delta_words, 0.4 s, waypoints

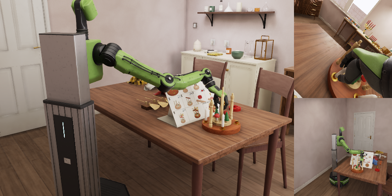R 436 579 1638, 2 100 -5, 75 -5 -66, 25, tips 15 27 124, 24 67 125, 6 68 125, -10 42 61. Base. Camera 672, -1 30 95, 100 2 0

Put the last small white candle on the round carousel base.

R up 3 tipaway 0 open 1t500500500i500500500m500500500r500499504 B500500500
